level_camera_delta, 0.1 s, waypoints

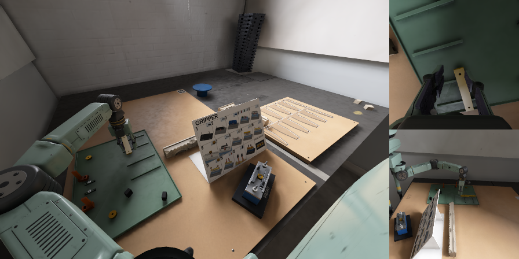R -344 496 491, 1 100 -1, -96 0 -29, 46. Base. Camera 576, 0 62 79, 100 0 0

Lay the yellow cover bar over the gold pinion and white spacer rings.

R478504531501489502500 B500500500
